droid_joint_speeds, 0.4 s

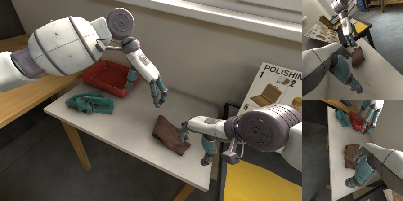R joints 94 62 -97 107 78 -40 -7, 641 -234 79, -4 -7 -100, 59 80 -9, 80, tips 21 8 153, 30 108 155, 5 108 154. L joints 68 21 -41 85 74 -87 -50, 726 5 146, 0 1 -100, 5 100 1, 119, tips 21 12 152, 30 -127 154, 6 -128 154. Torso joints 493. Base. Camera 335 -158 514, 70 23 -68, 40 -91 11

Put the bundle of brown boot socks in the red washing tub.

[0.10, 0.29, 0.10, 0.25, -0.23, 0.00, 0.57, 0.33, 0.000, 0.000, 0.000, 0.000, 0.000, 0.000, 0.000, 0.000, 0.000, 0.06, -0.27, -0.15, -0.19, -0.09, 0.06, -0.04, 0.00, 0.000, 0.000, 0.000, 0.000, 0.000, 0.000, 0.000, 0.000, 0.000, 0.002, 0.000, 0.000, 0.000]
